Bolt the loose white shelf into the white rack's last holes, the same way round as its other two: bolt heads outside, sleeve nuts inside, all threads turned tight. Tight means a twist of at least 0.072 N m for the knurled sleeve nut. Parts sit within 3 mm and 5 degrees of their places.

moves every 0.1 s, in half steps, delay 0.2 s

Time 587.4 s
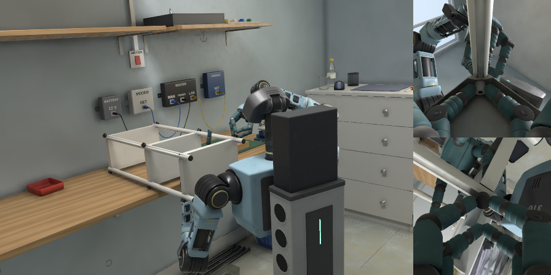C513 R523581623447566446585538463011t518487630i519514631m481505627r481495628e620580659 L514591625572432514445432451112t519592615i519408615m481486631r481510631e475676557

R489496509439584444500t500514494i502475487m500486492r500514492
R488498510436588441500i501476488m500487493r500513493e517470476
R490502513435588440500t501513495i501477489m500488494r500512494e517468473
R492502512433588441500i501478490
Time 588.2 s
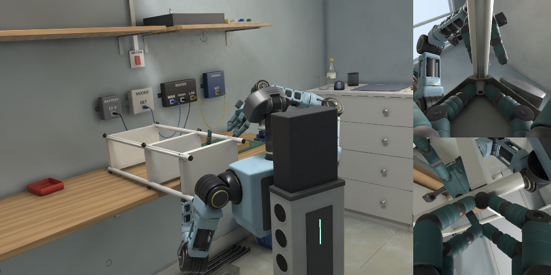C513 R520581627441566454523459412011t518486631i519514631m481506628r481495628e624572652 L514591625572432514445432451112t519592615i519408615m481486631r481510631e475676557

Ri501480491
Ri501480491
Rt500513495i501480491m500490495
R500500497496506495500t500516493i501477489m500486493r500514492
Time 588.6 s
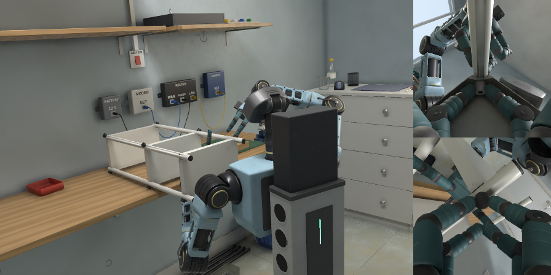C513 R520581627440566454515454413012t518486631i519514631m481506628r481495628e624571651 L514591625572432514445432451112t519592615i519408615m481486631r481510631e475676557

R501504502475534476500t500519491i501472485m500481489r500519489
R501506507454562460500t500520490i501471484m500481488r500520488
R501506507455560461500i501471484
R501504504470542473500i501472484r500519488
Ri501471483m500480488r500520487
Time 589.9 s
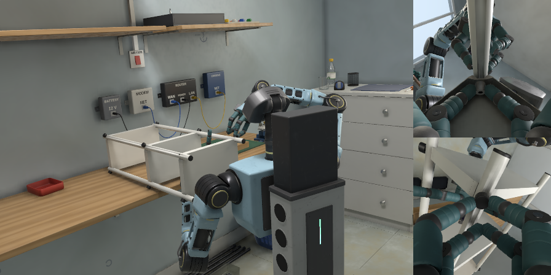C513 R520583629441569458471433432011t518487631i519514631m481505628r481495628e626567647 L514591625572432514445432451112t519592615i519408615m481486631r481510631e475676557

R503502497486520486500
hold
hold
hold
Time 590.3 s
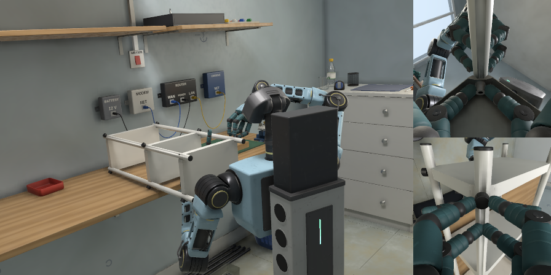C513 R521584630442571459447429452011t518487631i519514631m481505628r481495628e626565645 L514591624572432513445432451112t519592615i519408615m481486631r481510631e475676557

R506504501475534476500
R510508502456562459500
R511508501453564458500
hold
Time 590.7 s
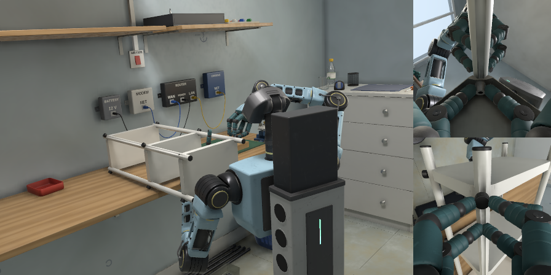C513 R521584630443572460436431466011t518487631i519514631m481505628r481495628e626564644 L514591625572432513445432451112t519592615i519408615m481486631r481510631e475676557

Rt501521489i499469482m500479486r500521486
R503498497495508494500
hold
Ri499468481m500478486r500522485
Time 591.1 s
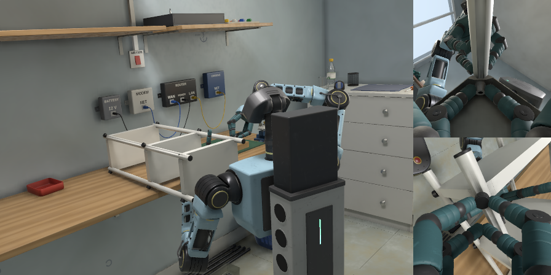C513 R522585630444573460425435488011t517487631i519514631m481505628r481495628e626562642 L514591624572432513445432451112t519592615i519408615m481486631r481510631e475676557

Rt501522489i499468481r500523485
Rt501517492i499475487m500483490r500518489
Rt500506498i500491497m500494497r500506497
Rt500499500i500501500m500501500r500499500
Rt500497500i500503500m500503500r500497500
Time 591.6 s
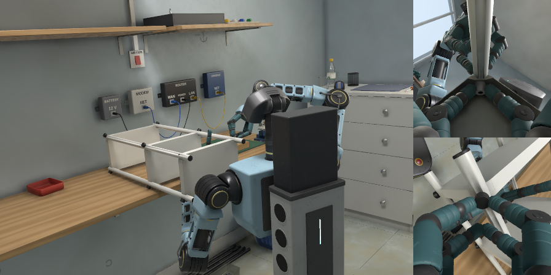C513 R522585630444573461424436489011t517486631i519514631m481506628r481495628e626562642 L514591625572432513445432451112t519592615i519408615m481486631r481510631e475676557

Rt500495500i500505500m500505500r500495500
Rt501494500i500506500m500509502r500490502
R500500500i500504500m500510502r500489502
Rt501498500m500509502r500491502
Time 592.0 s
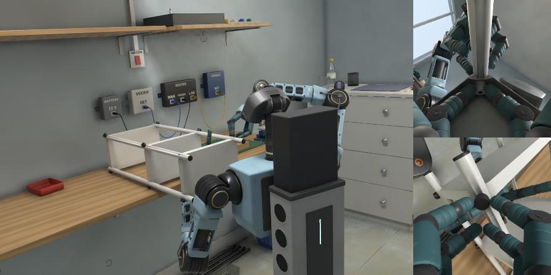C513 R522585630444573461424436489023t518480631i519520631m481513629r481488629e626562641 L514591625572432514445432451112t519592615i519408615m481486631r481510631e475676557

R499500498504496505500r500494501
R497494497522470521500m500504501r500496501
R495486497543440540500
R493482495561416556500
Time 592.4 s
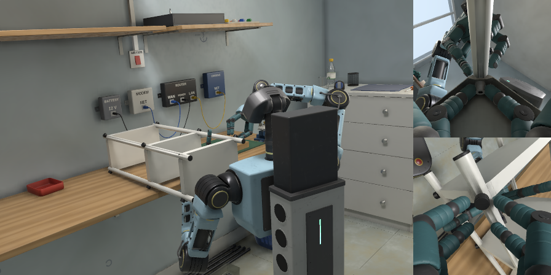C513 R522584630444573461428433480026t518479631i519521631m481520630r481480631e626563642 L514591625572432514445432451112t519592615i519408615m481486631r481510631e475676557

R494482492570404564500
R494484487574400568500e492532535
R494486484572404565500
R496492485553428549500
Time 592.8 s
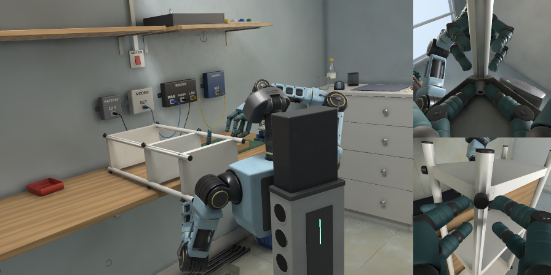C513 R521582629441569458474434430026t518479631i519521631m481520631r481480631e626567647 L514591625572432514445432451112t519592615i519408615m481486631r481510631e475676557

R495498488
hold
hold
R500500497501498502500
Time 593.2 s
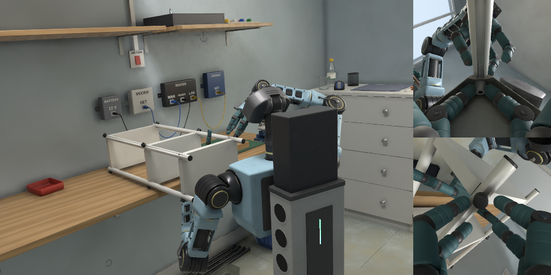C513 R520581628440567456503446416026t518479631i519521631m481520631r481480631e625570650 L514591625572432514445432451112t519592615i519408615m481486631r481510631e475676557

hold
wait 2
R499500498t500505500i500495500m500496500r500504500
R497500500499502498500 L499500498
Rt500505500i500495500m500496500r500505500
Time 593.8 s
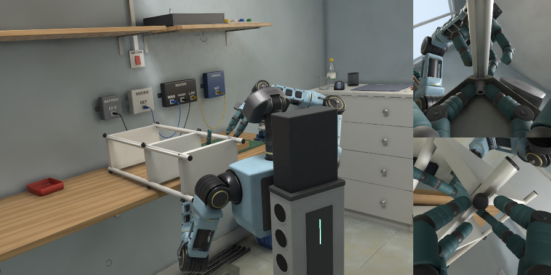C513 R520581628440567455504447415022t518481631i519519631m481519631r481481631e625570650 L514591625572432514445432451112t519592615i519408615m481486631r481510631e475676557

Rt500505500i500495500m500496500r500504500 L498500501
R500498500500500500500t500505500i500495500m500496500r500504500
R502500499499502498500t500499500i500498500m500496500r500504500
R501502502487518487500t500507497i500491496m500493497r500508497
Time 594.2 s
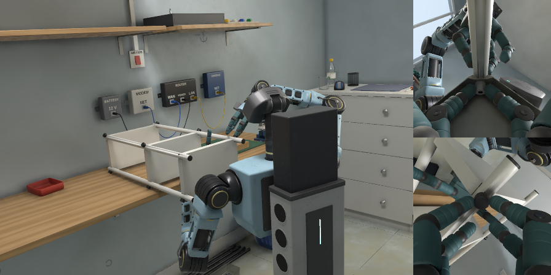C513 R520581628440567455503446416014t518485632i519515632m481514631r481486631e624570650 L514591625572432513445432451112t519592615i519408615m481486631r481510631e475676557

R500504503477532478500t500519491i500473486m500476487r500524487
R500504503477532478500t500529483i500461472m500464474r500536474
R501502502t501531481i500459469m500467474r500532474
Rt501530482m500469476r500531476
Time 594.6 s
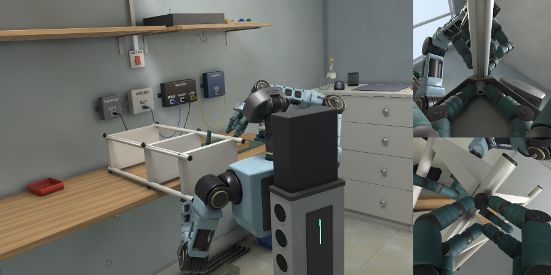C513 R519582629441568456489439421011t518486630i519513631m481505627r481495627e624569649 L514591625572432514445432451112t519592615i519408615m481486631r481510631e475676557

Rt501531481i500458467m500468474r500532474
Ri500457466r500533473
hold
R502498499497504497500
R503500500485520489500
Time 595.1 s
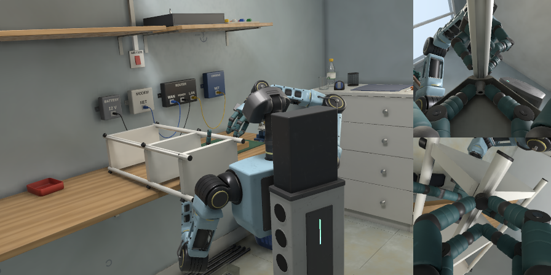C513 R519582629441568457484438424010t518486630i519513630m481505627r481496627e625569649 L514591625572432514445432451112t519592615i519408615m481486631r481510631e475676557

R504502502475534479500
R504502502477534478500
R503500500485522484500
hold
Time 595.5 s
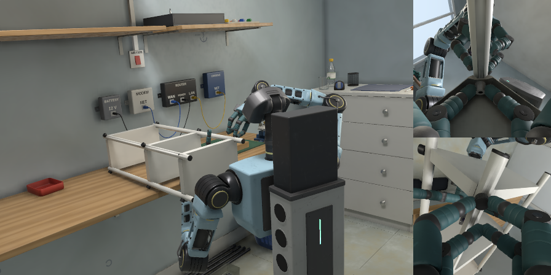C513 R520583629441568458470433432010t518486630i519513630m481505627r481496627e625568648 L514591625572432514445432451112t519592615i519408615m481486631r481510631e475676557

R502498499
hold
hold
R503500500487518487500
R504502502474534478500
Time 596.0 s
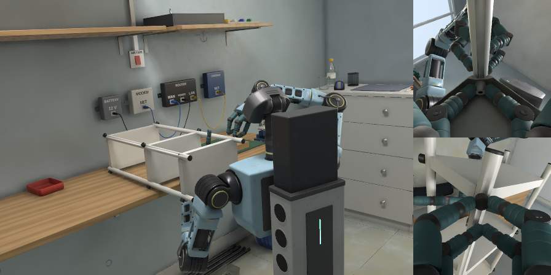C513 R520583629441569458465432436010t518486630i519513630m481505627r481496627e625567647 L514591625572432514445432451112t519592615i519408615m481486631r481510631e475676557

R504504502474534478500
hold
hold
R502498499497504497500
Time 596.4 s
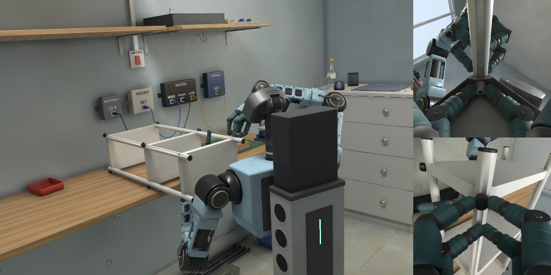C513 R520584630442570459451429449010t518486630i519513630m481505627r481496627e626566646 L514591625572432514445432451112t519592615i519408615m481486631r481510631e475676557

hold
hold
R504500499487520487500
R506502501475534476500i500458467r500532474e503484482
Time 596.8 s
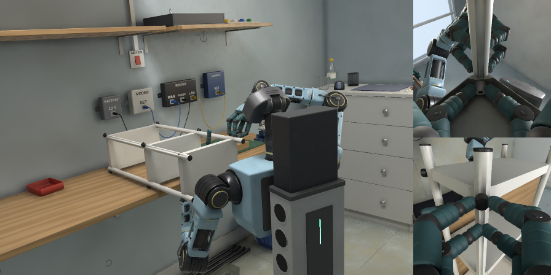C513 R520584630442570459449429451010t518486630i519513630m481505627r481496627e625566646 L514591625572432514445432451112t519592615i519408615m481486631r481510631e475676557

R506502501475534476500
R504502499
hold
hold
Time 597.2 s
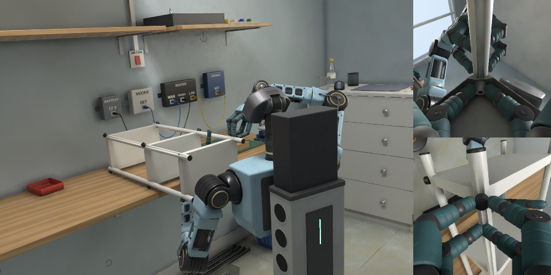C513 R521584630443572460436430466010t518487630i519513630m481505627r481496627e626564644 L514591625572432514445432451112t519592615i519408615m481486631r481510631e475676557

R502498499499502498500
hold
hold
R504500499485518489500
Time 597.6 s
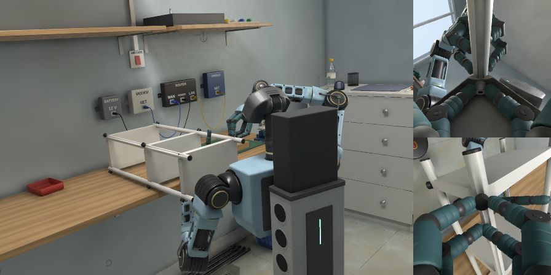C513 R521584630443572460434431469010t518487630i519513630m481505627r481496627e626564643 L514591625572432514445432451112t519592615i519408615m481486631r481510631e475676557

R507502499474534478500
R507502499474534478500
hold
hold
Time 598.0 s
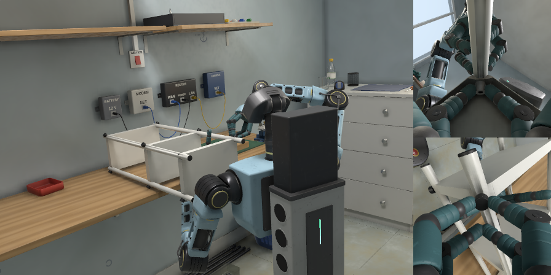C513 R521585631444572460427434484010t518487630i519513630m481505627r481496627e626563642 L514591625572432514445432451112t519592615i519408615m481486631r481510631e475676557

R502498499497504497500
hold
hold
Rt500524488i500465477m500475482r500525482
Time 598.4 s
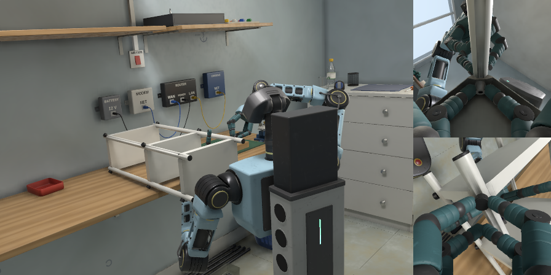C513 R522585631444573461424436489010t518486630i519513630m481505627r481496627e626562642 L514591625572432514445432451112t519592615i519408615m481486631r481510631e475676557

Rt500509497i500487494m500491495r500509495
Rt500499500i500501500m500501500r500499500
Rt501497500i500503500m500503500r500497500
Rt501495500i500505500m500505500r500496500
Rt501495500i500506500m500509502r500491502
Rm500510503r500489503
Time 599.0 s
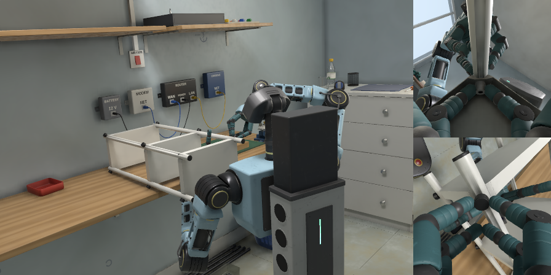C513 R522585631444573460424436489017t518483631i519516631m481508627r481492627e626562642 L514591625572432514445432451112t519592615i519408615m481486631r481510631e475676557

Ri500503500m500509503r500490503
R500500497504496502500m500506502r500493502
R499494498522470521500 L500500497
R497486497543440540500m500502501
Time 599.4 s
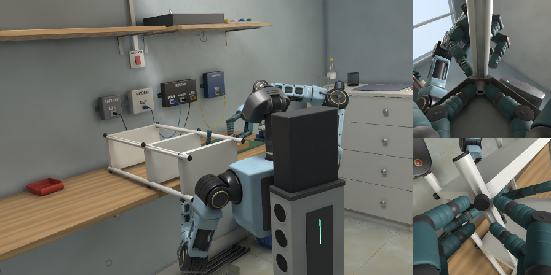C513 R522585631444573460424436489026t519479631i519521631m481518630r481482630e626562642 L514591625572432514445432451112t519592615i519408615m481486631r481510631e475676557

R493482495561416556500
R492482491570404564500
R493484488574400568500m500501500e492532535
R494488484572404565500
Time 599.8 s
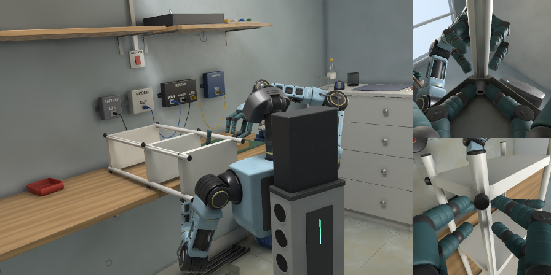C513 R521583630442570459452430448026t519479631i519521631m481520631r481480631e626566646 L513591625572432514445432451112t519592615i519408615m481486631r481510631e475676557

R496492485553428549500r500499500
R497498490
R496500493
R499502496504494505500
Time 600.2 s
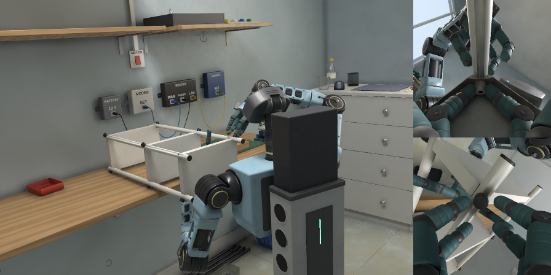C513 R520581628441567456500445417026t519479631i519521631m481521631r481480631e625570650 L513591625572432514445432451112t519592615i519408615m481486631r481510631e475676557

hold
hold
hold
R500498500t500505500i500495500m500495500r500504500
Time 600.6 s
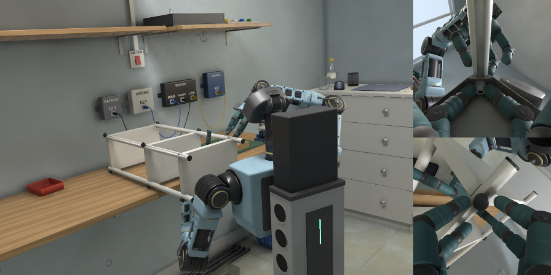C513 R520582628440567455503446416026t519479631i519521631m481521631r481479631e624570650 L513591625572432514445432451112t519592615i519408615m481486631r481510631e475676557

R498498501500502500500t500509500i500491500 L500500500
Rt500504500i500496500r500504500
Rt500502500i500496500m500495500r500504500 L498500501
Rt500498500i500501500m500495500r500504500
R499500498499504498500t500499500r500504500
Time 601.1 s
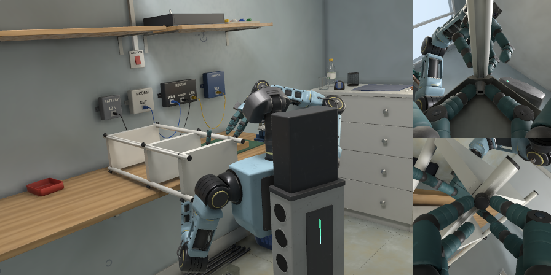C513 R519581628440567456503446416016t519484631i519516631m481516631r481483631e624570650 L513591625572432513445432451112t519592615i519408615m481486631r481510631e475676557

R500502500487518487500t500501500i500498500m500499500r500501500 L499500498
R500504503477532478500t500514494i500480491m500483491r500518492
R500502503475532479500t500526487i500464478m500467478r500533479
R501502502t500532480i500457466m500461467r500540468
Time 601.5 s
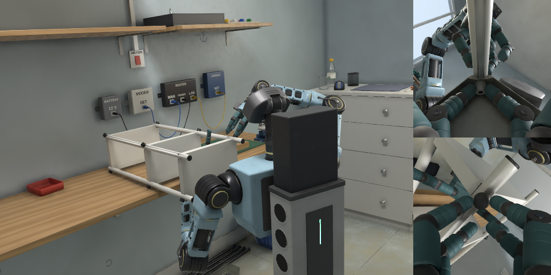C513 R519582629440567456494442419013t519484631i519514631m481510630r481489630e624569650 L513591625572432514445432451112t519592615i519408615m481486631r481510631e475676558

R502498499492510494500m500467472r500534472
R502498499m500467472
hold
hold
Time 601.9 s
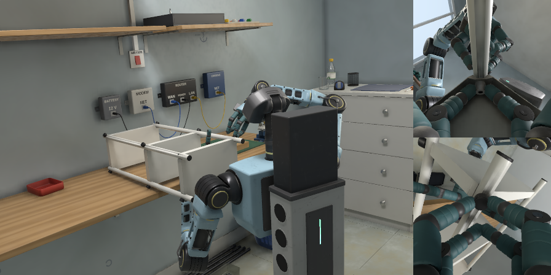C513 R519582629440568457484437424010t518486630i519512630m481504627r481495627e625569649 L513591625572432514445432451112t519592615i519408615m481486631r481510631e475676558

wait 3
R503496497
hold
hold
R504498502487518487500
R505500503475534476500
R505500503475534476500
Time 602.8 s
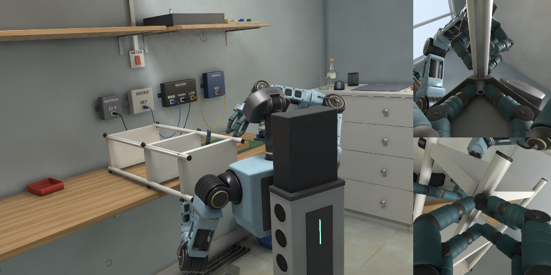C513 R519582629440568457482437425010t518486630i519512630m481504627r481495627e625569649 L513591625572432514445432451112t519592615i519408615m481486631r481510631e475676557

hold
R503498500492512494500
hold
hold
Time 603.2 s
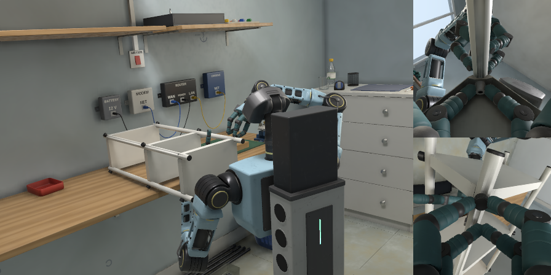C513 R520583630441569458466432435010t518486630i519512630m481504627r481495627e625567647 L513591625572432514445432451112t519592615i519408615m481486631r481510631e475676557

hold
R501500502486518486500
R505502503475534476500
R505502503475534476500
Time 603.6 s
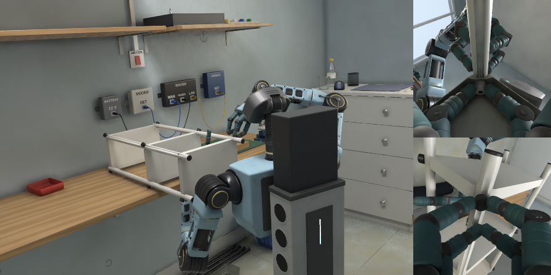C513 R520583630440569459464431437010t519486630i519512630m481504627r481495627e625567647 L513591625572432514445432451112t519592615i519408615m481486631r481510631e475676558

hold
R500498503492510494500
Rt500529483
hold
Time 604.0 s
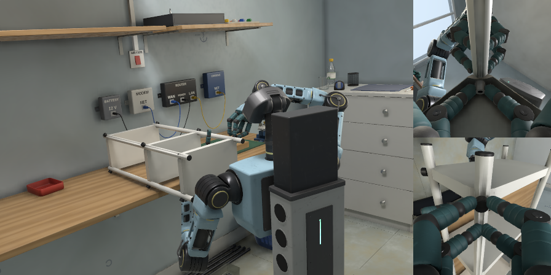C513 R520584630441570460449430451009t519487629i519512630m481504627r481495627e626566646 L513591625572432514445432451112t519592615i519408615m481486631r481510631e475676558

hold
Rt500516493i500475486m500481488r500519488
Rt499500500i500501500m500501500r500500501
Rt500498500i500502500m500502500r500498500
Rt500496500i500504500m500504500r500496500
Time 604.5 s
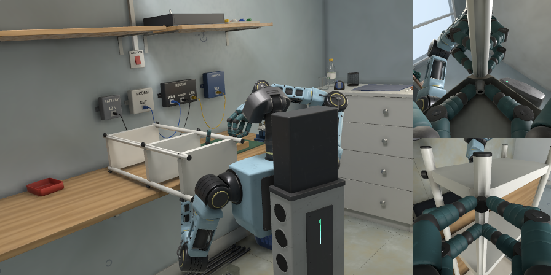C513 R520583630441570460448429452012t519485630i519514630m481506627r481493628e626566646 L513591626572432514445432451112t519592615i519408615m481486631r481510631e475676558

hold
hold
Ri500503500m500505501r500495501
R502500496t500499501m500508503r500493502
R500496497508490506500t500498501i500503500m500509503r500492502
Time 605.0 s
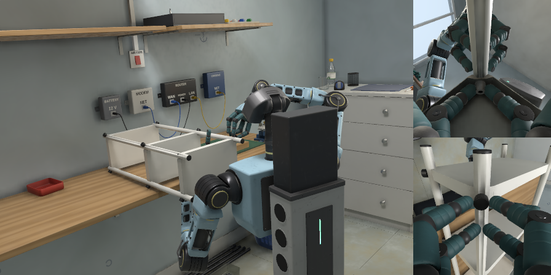C513 R520583631441570460448429452018t519482630i519516630m481509627r481490628e626566646 L513591625572432514445432451112t519592615i519408615m481486631r481510631e475676558

R500490500521470519500m500508502r500493502
R497486500534452532500t500498501i500502501m500506502r500495502e494512515
R497486497543440540500
R496490493540446537500r500498501
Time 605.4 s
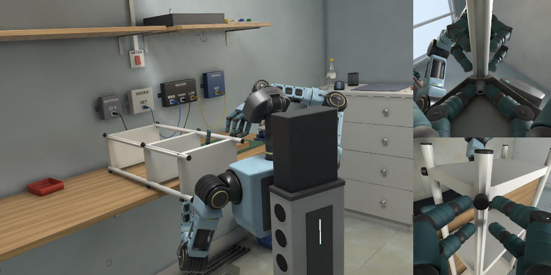C513 R520582631441569459459430441023t519480631i519520630m481518630r481482630e625567647 L513591625572432514445432451112t519592615i519408615m481486631r481510631e475676557

R496498493
R496502493r500499500
hold
R499500496501498502500
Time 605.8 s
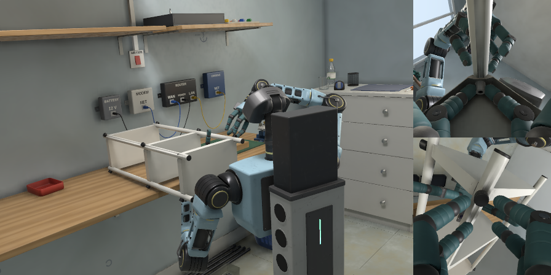C513 R519581630440568457485438423025t519479631i519521631m481520631r481480631e625568649 L513591625572432514445432451112t519592615i519408615m481486631r481510631e475676557

hold
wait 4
R499502498
hold
hold
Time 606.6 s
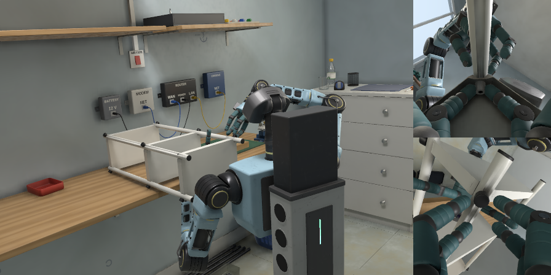C513 R519582630440567457487438422025t519479631i519521631m481520631r481479631e624569649 L513591625572432514445432451112t519592615i519408615m481486631r481510631e475676557

R502500499
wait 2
R502498496t499505500i500494500m500495500r500505500
L500500500
R501500494t500506500i500494500m500494500r500505500
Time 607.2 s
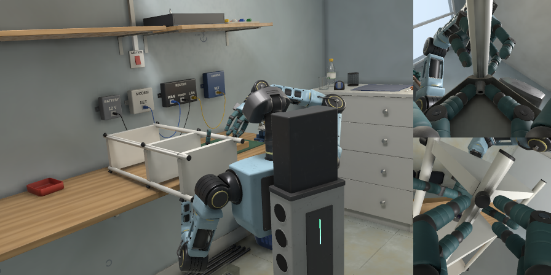C513 R519582630440567457487438422025t519479631i519521631m481520631r481480631e624569649 L513591625572432514445432451112t519592615i519408615m481486631r481510631e475676557

Rt500506500i500494500m500494500r500505500
R500500497t500506498i500491497m500492497r500508497
R500500497499502498500t500518491i500473485m500475486r500526486 L499500498
R502502499490516490500t500528483i500460472m500464474r500537474
